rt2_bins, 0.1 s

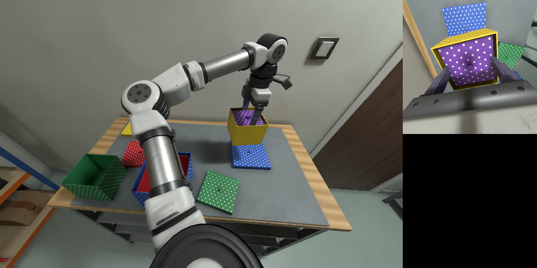R 712 -140 260, 0 3 -100, -99 -14 0, 92. Base. Camera 252 6 587, 72 6 -69, 8 -100 0

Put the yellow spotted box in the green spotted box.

0 122 146 134 128 128 127 30 128 128 128
